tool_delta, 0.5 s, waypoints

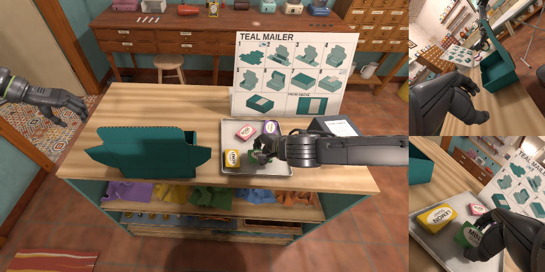R 175 507 346, -11 99 4, -8 -5 100, 41, tips 13 10 105, 20 64 106, 5 64 105, -8 34 51, -17 33 47. L -363 383 373, 13 99 4, -95 14 -27, 41, tips 13 -13 104, 18 -67 105, 4 -67 105, -11 -67 102, -23 -68 91. Base. Head 0 50. Camera 1375, 0 77 64, 100 0 0

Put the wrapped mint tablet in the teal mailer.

R549511439506504450485t502519497i499491499m500490498r500500498l500500497 L500500500500500500501t500500501i500500499m500500500r500500500l500500501 B500500500
